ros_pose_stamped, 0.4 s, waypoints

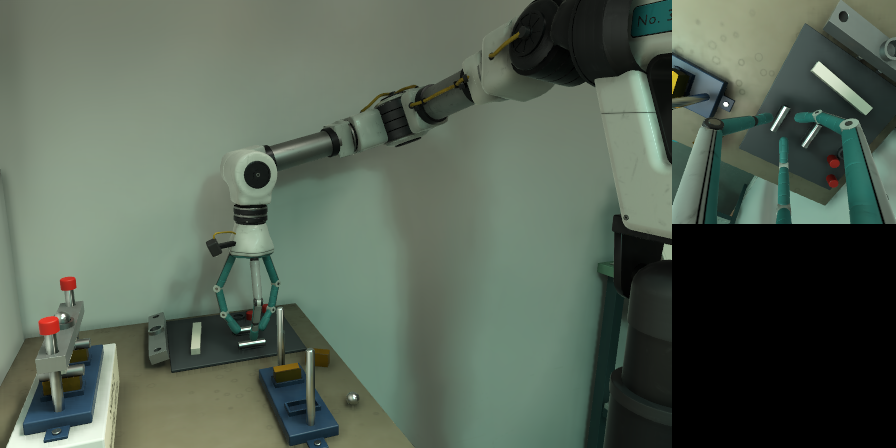R 416 -498 33, 3 0 -100, -1 -100 0, 39, tips 0 -26 199, 22 13 199, -22 13 199. Base. Camera 582 363 416, -36 -91 -21, -93 36 0
pose: {position: {x: 0.4157, y: -0.4976, z: 0.0329}, orientation: {x: -1.000, y: 0.006, z: -0.016, w: 0.001}}
gripper: {position: 0.0387}
thumb: {thumb_x: 0.0000, thumb_y: -0.0260, thumb_z: 0.1994}
index: {index_x: 0.0222, index_y: 0.0126, index_z: 0.1994}
middle: {middle_x: -0.0224, middle_y: 0.0126, middle_z: 0.1992}
base: {forward: 0.0000, left: 0.0000, turn_left: 0.000}

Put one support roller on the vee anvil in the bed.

pose: {position: {x: 0.4164, y: -0.4966, z: 0.0100}, orientation: {x: -1.000, y: 0.006, z: -0.016, w: 0.000}}
index: {index_x: 0.0223, index_y: 0.0126, index_z: 0.1993}
middle: {middle_x: -0.0221, middle_y: 0.0126, middle_z: 0.1992}
base: {forward: 0.0000, left: -0.0002, turn_left: 0.000}
